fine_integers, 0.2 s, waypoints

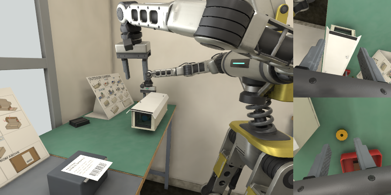R 446 -518 68, 0 1 -100, 95 -31 0, 42. L 507 24 313, -9 -30 -95, 95 -31 0, 60. Base. Camera 479 604 368, -2 -97 -23, -100 2 2
44626,-51760,6829,-25406,-18400,-68,4188,50745,2404,31312,23706,17238,-3772,5987,0,0,0

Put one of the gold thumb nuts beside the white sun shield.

44605,-51709,5730,-25440,-18425,-54,4188,50731,2422,31292,23706,17238,-3772,5987,7,-4,1
